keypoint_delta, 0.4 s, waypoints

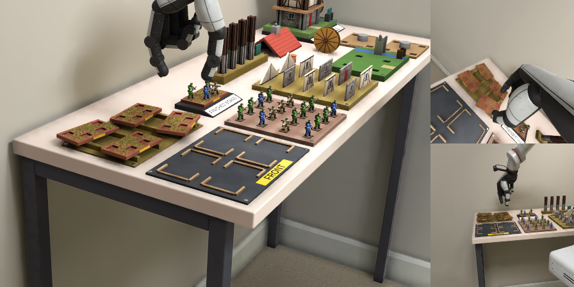R -37 381 1205, 2 100 0, -97 2 25, 37, tips 22 25 176, 22 105 178, 9 62 105, -14 57 94, -30 56 85. Camera 501, 2 40 92, 100 -5 0

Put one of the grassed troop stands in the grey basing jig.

R495564502492500503501498501t499502500i499501500m500500501r500500501l500500500
